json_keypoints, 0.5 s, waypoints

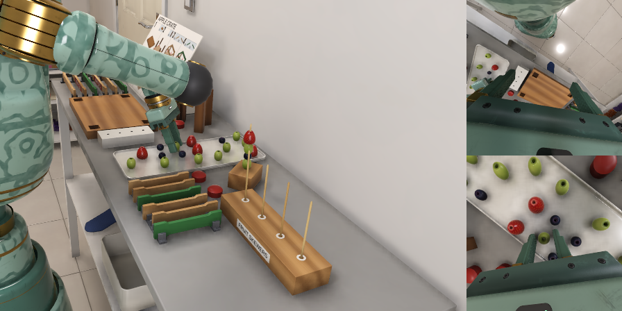R 475 -119 24, 19 -32 -93, -86 -50 0, 34. L 255 138 282, 0 0 -100, 0 100 0, 110. Base. Camera -282 -969 548, 69 58 -43, 67 -74 8
{"right": {"points": [451.6, -80.7, 134.9, 497.8, -105.7, 23.7, 451.4, -132.8, 23.5]}, "left": {"points": [255.5, 138.0, 402.3, 255.4, 203.1, 282.3, 255.4, 73.1, 282.3]}, "base": [0.0, 0.0, 0.000]}

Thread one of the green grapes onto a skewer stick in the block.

{"right": {"points": [451.9, -80.8, 134.5, 491.2, -109.7, 23.3, 458.6, -128.8, 23.1]}, "left": {"points": [255.4, 137.9, 402.2, 255.4, 202.9, 282.2, 255.4, 72.9, 282.2]}, "base": [-0.1, 0.1, 0.000]}
